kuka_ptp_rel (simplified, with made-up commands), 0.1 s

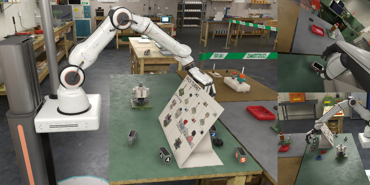R joints -15 38 85 -56 46 66, 774 109 958, -2 -1 -100, 85 -53 -1, 54, tips 21 29 177, 34 104 178, 9 104 179, -14 57 94, -30 55 84. Torso joints 569. Base. Camera 268 -1055 1489, 11 92 -38, 99 -11 1

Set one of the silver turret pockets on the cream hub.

PTP_REL {A1 0.01, A2 0.42, A3 -0.05, A4 -0.25, A5 -0.31, A6 0.50}
GRIP(53.2)
